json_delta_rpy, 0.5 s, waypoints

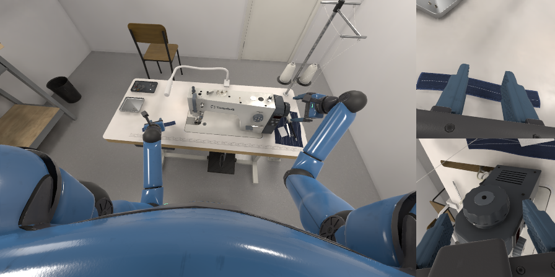R 614 -365 206, 53 31 -79, -83 0 -56, 94. L 574 357 61, 77 31 -56, 38 -92 0, 43. Camera 97 7 744, 50 5 -86, 10 -99 0

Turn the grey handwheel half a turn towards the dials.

{"right": {"position": {"x": 27.1, "y": 20.2, "z": -38.4}, "rotation": {"roll": 0.2, "pitch": 3.3, "yaw": 0.1}}, "left": {"position": {"x": 0.0, "y": 0.0, "z": -0.5}}}
